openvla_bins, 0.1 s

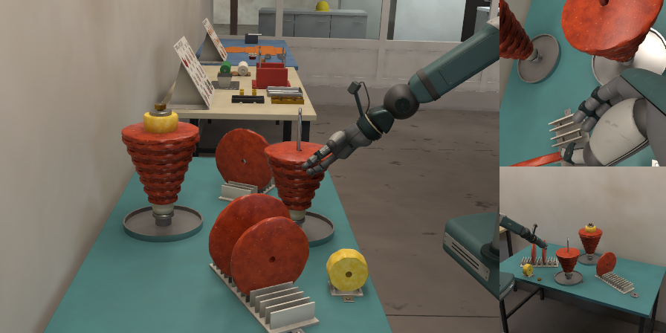R 136 -8 1316, -82 50 -27, -9 36 93, 26, tips 15 26 124, 21 68 125, 4 67 125. Base. Camera 665, 2 -95 -31

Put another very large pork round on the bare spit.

121 131 118 139 112 122 71 128 128 128 128 128 128 128 128 128 128 128 128
